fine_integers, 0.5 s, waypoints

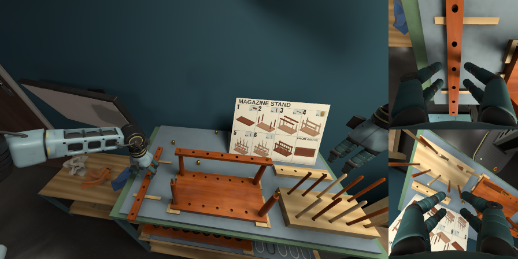R 431 -371 1086, 0 0 -100, -49 87 0, 27, tips 19 -21 131, 19 22 131, -19 21 131, -19 -21 131. L 461 265 856, 0 0 -100, 0 -100 0, 38, tips 19 27 131, 19 -27 131, -19 -27 131, -19 27 131. Base. Head 7 41. Camera 137 10 1415, 75 10 -66, 13 -99 0
43106,-37138,108588,-8032,30327,60,2697,1861,-2110,13067,1857,2207,13099,-1857,2099,13108,-1857,-2136,13138,46133,26546,85551,-31396,75,-36,3805,1859,2683,13063,1857,-2742,13091,-1857,-2726,13083,-1857,2744,13063,0,0,0,1304,7163

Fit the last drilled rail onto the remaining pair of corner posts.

43081,-37143,108617,-8032,30324,64,2679,1861,-2189,13071,1857,2174,13092,-1857,2132,13116,-1857,-2126,13143,46221,26454,83074,-31419,81,-4,3209,1859,2183,13063,1857,-2142,13091,-1857,-2226,13083,-1857,2244,13063,-19,3,-1,1304,7163
